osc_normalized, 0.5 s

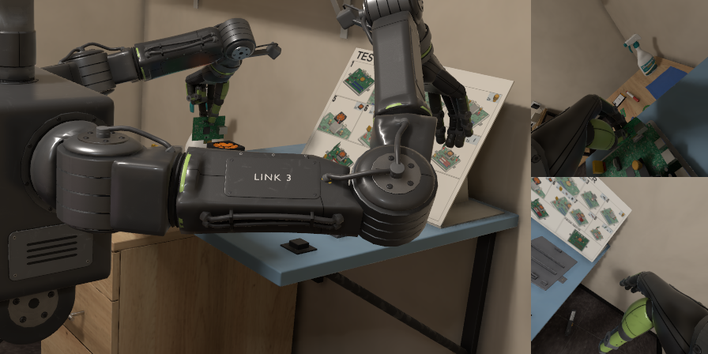R 539 -241 993, 0 0 -100, 100 0 0, 96, tips 15 -12 123, 21 106 124, 4 106 125, -13 107 122, -28 104 102. L 601 388 885, 0 9 -100, -13 -99 -8, 0, tips 16 -42 124, 24 -54 125, 8 -52 125, -10 -43 56, -22 -42 51. Base. Camera -340 -974 1253, 60 74 -28, 79 -61 7

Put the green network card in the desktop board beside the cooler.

[0.000, 0.000, 0.000, 0.000, 0.000, 0.000, -1.00, 0.000, 0.000, 0.000, 0.000, 0.000, 0.000, 0.000, 0.000, 0.000, 0.000, 0.000, 0.000, 0.000, 0.000, 0.000, -0.001, 0.004, -0.064, 0.001, 0.002, 0.146, 1.00, 0.000, 0.000, 0.000, 0.000, 0.000, 0.000, 0.000, 0.000, 0.000, 0.000, 0.000, 0.000, 0.000, 0.000, 0.000, 0.000, 0.000, 0.000]
